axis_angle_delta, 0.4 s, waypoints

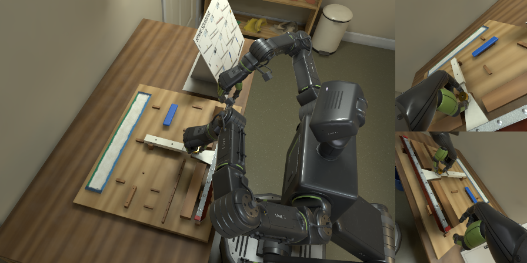R 366 -206 85, 0 1 -100, 84 55 0, 18, tips 15 24 124, 16 70 125, 6 43 74, -10 40 66, -21 39 60. L 426 34 64, 0 0 -100, -100 -4 0, 9, tips 15 -29 124, 15 -63 125, 6 -44 64, -10 -42 57, -21 -41 52. Base. Camera 289 621 945, 13 -59 -79, -96 -27 4

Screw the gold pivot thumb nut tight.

right position: 0.1 0.0 0.0; gripper: 1.7; thumb: 0.0 0.0 0.0; index: 0.0 0.0 0.0; middle: 0.0 -0.1 0.0; ring: 0.0 0.0 -0.1; little: 0.1 0.0 -0.2
left position: 0.1 -0.2 0.0; rotation: -0.01 0.00 -1.00 47.8; gripper: 0.0; thumb: 0.1 -1.4 -0.4; index: 0.2 1.4 -0.4; middle: 0.0 -0.1 -0.2; ring: 0.0 0.0 0.0; little: 0.0 0.0 0.0
base: 0.0 0.0 0.0
